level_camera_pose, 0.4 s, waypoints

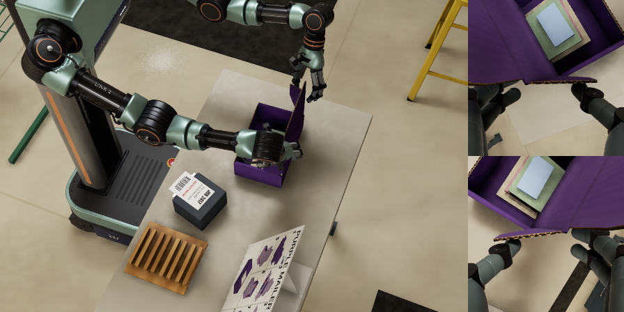R 84 1575 928, 18 90 39, 92 -29 25, 55, tips 0 -36 145, 12 35 146, -12 35 147. L 161 1575 1158, -13 91 -40, -59 25 77, 55, tips 0 37 145, 12 -35 147, -12 -36 147. Base. Camera 1767, -3 86 51, 100 3 0
R521894482518590539592471525055t500500500i500500500m500500500 L540894539487591460441525577055t500500500i500500500m500500500 B500500500

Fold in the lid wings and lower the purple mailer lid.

R521894482518590539592471525054 L540894539487591460441525576055t500499500
